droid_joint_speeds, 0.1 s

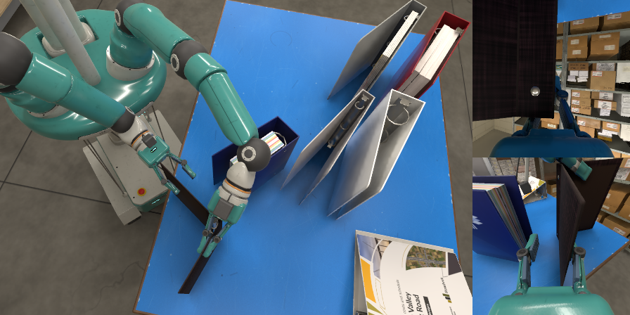R joints -33 50 124 26 -66 -23, 570 63 1023, 94 23 -26, 24 -97 0, 47. L joints -3 66 33 39 59 101, 757 21 1092, 39 -77 -50, 89 45 0, 2. Torso joints 588. Camera 854 -3 1794, -31 26 -91, 56 83 5

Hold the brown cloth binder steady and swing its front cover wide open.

[-0.14, 0.12, -0.21, -0.11, 0.20, -0.01, 0.51, 0.00, 0.00, -0.01, 0.00, 0.00, 0.00, 1.00, 0.000]
